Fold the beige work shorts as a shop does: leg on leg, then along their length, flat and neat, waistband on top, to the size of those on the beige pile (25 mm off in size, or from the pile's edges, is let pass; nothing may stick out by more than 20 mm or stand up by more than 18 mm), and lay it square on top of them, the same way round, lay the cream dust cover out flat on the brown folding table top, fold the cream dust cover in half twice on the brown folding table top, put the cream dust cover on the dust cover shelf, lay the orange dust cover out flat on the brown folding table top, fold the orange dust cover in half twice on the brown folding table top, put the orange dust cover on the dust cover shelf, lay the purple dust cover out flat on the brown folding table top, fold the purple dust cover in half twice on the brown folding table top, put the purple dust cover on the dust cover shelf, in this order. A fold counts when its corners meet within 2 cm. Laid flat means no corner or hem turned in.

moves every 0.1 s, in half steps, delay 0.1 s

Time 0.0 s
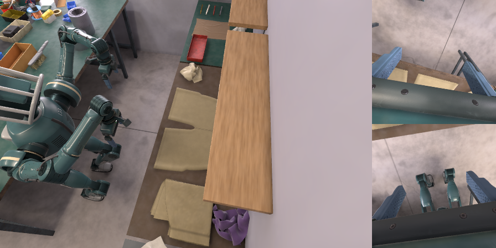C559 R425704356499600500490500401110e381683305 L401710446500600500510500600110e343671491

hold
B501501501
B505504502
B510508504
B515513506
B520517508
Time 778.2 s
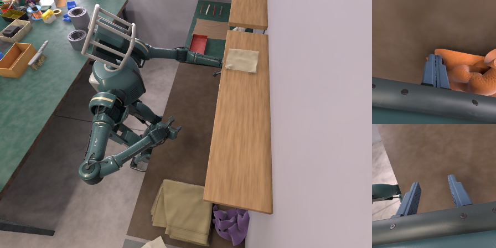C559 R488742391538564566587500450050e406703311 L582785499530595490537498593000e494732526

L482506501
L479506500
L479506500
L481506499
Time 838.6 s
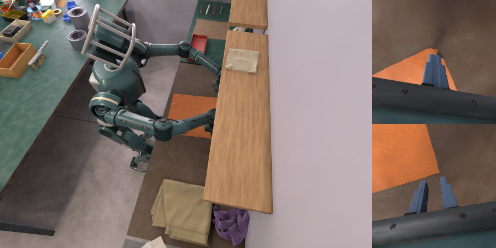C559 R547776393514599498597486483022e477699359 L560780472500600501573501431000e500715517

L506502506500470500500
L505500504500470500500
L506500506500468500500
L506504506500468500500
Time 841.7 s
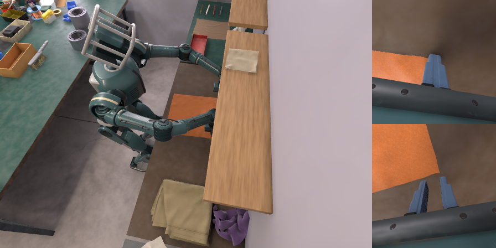C559 R547776393514599498597485483022e477699359 L563786475499600500598501480000e500718515

L503504510
L503504510
L502506508
L502506508
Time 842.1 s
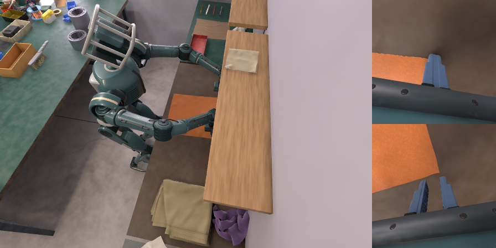C559 R547776393514599498597485483022e477699359 L563786476499600500598500480000e500718515

L503504510
L503504510
L503504510
hold
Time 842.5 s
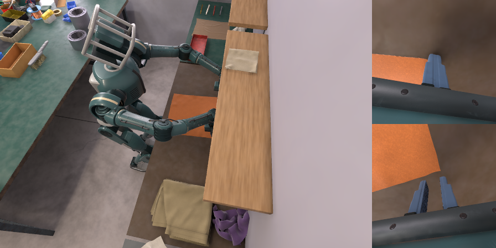C559 R547776393514599498597485483022e477699359 L564786477499600500598501480000e500718515

hold
hold
L501498502
L499494503
L500488500
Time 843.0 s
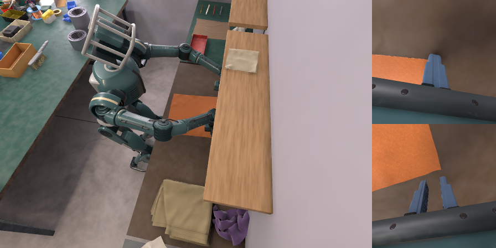C559 R547776393514599498597486483022e477699359 L564785478499600500598501480000e500717516

L499480498
L498482492
L495486487
L493492483
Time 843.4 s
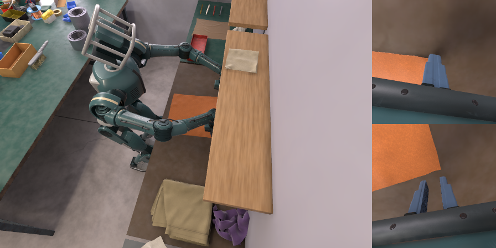C559 R547776393514599498597486483022e477699359 L563782477499600500598501480000e500716516

L494494485
L496496489
L497498490
hold
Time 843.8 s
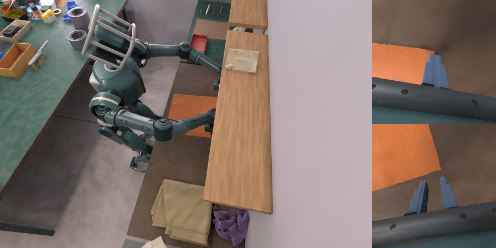C559 R547776393514599498597486483022e477699359 L562781474500600500598501480000e500715515

hold
hold
R502502503500500500516 L499500498500500500538
R505504509499500503500 L495500496500498500500
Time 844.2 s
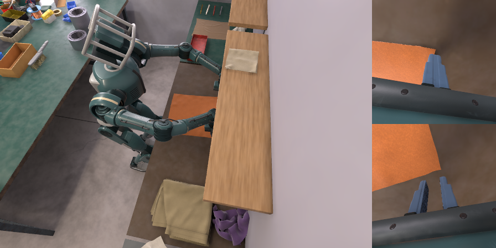C559 R547776393514599498597485483026e477699359 L562781474499600500598501480000e500715515

R509508516500498504500 L492500491
R511510519501498506500 L491500489500496500500
R510512522501496506500 L490502487500496500500
R510510522500496507500 L491502489500496500500
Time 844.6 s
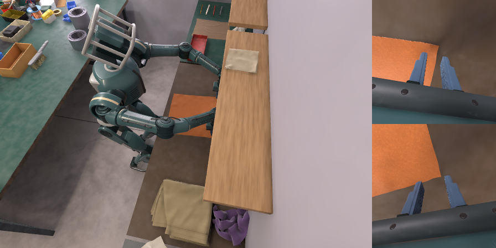C559 R549778397510599498598490484038e479703365 L560781471500600500598501482034e500716515

R513510523501498509500 L493502488500494500500
R510514522501498509500 L493502488500494500500
R507518517501496509500 L492504491500494500500
R504520511501496509500 L495508496499494498500
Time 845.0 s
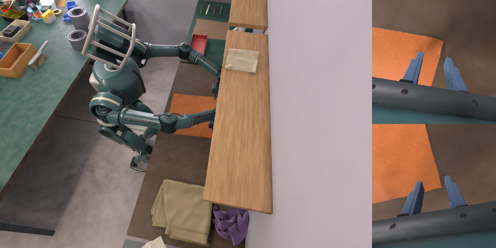C559 R551781402503600499599497487038e482708375 L559781469500600500599500487038e500716515

R501520506501498506500 L499514498
R501518502 L500516500
R500512500 L499514498
R500506500 L500510500
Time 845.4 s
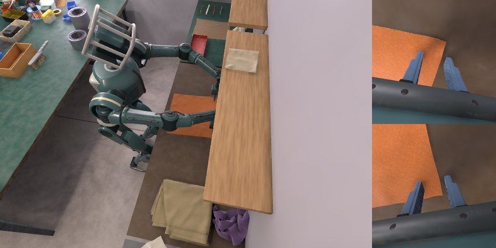C559 R551784403500600499599500488038e482712379 L558784469500600500599500488038e500717515

L500506500
R501502497
hold
hold
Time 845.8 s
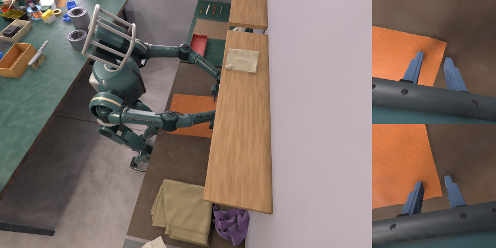C559 R551785403500600499599499488038e482712379 L558785469500600500599500488038e500718515

hold
R500502500 L500502500
R500504500 L500504500
R500506500 L500506500
R500506500 L500506500
R500508500 L500508500
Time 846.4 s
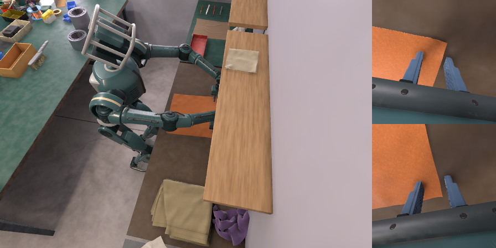C559 R551786403500600499599499488038e482713380 L558786469500600500599500488038e500718515

hold
hold
R498508501500500500496 L500508500500500500496
L498506501
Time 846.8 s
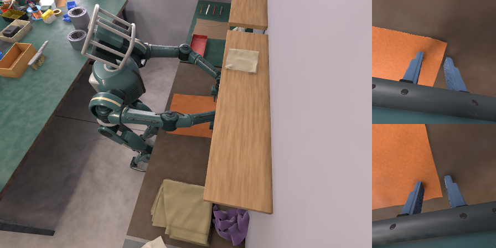C559 R551786403500600499599499488038e482713380 L558786469500600500599500488037e500718515

R498508501500500500496 L498506501500500500496
R498506501500500500496
R498506501500500500496 L500506500500498500496
R500506500500500500496 L498506501
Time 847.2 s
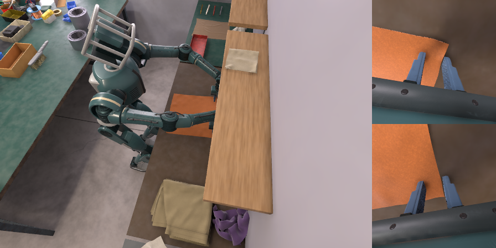C559 R550786403500600499599500488029e482713379 L558786469500600500599500488028e500718515

R500506500500500500496 L498506501500500500496
R500506500501500497496 L498508501
R498506501501500497496 L498508501500500500496
R498508501500500500500
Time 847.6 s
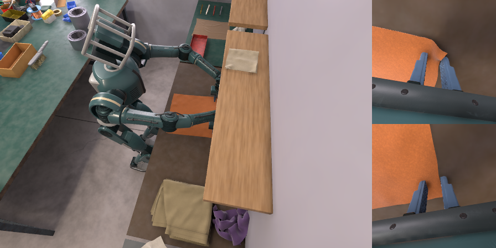C559 R550786403501600499599499488023e482712377 L557786469500600500599501489022e500718515

R498508501500500500496 L498506501499500498496
hold
R496506500500500500496 L498508501500500500496
hold
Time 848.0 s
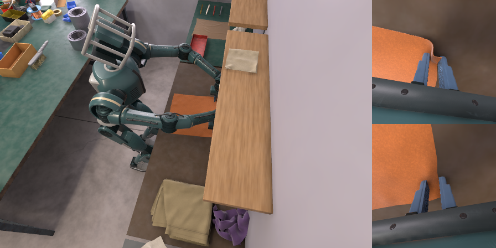C559 R550786403501600499599499488017e482712376 L557786469500600500599500489015e500718516

R497508499501500502496 L498508501500500500496
L497508502
R497506499500500500496 L497506502500502500497
R496506500 L497508502
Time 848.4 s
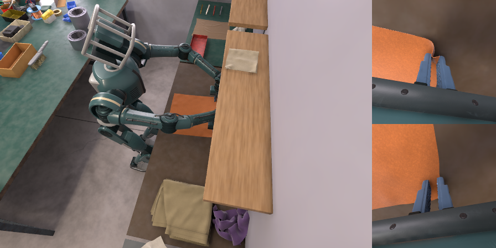C559 R549786403501600500599499488010e482711376 L556786469500600500599500489010e500718517

R496508500498500501497 L497508502501500502497
hold
R496506500501500502497 L497506502
L497508502500500500497
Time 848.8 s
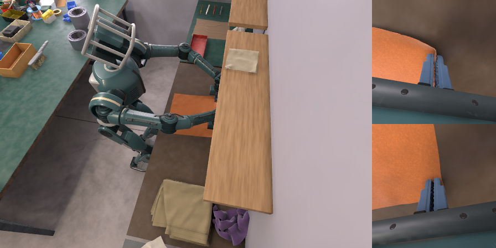C559 R549786403501600499599499488000e481711375 L556786469500600500599500489005e499718517

R496508500
R496508500498500501500 L497506502
R496506500
R494508501 L495508503
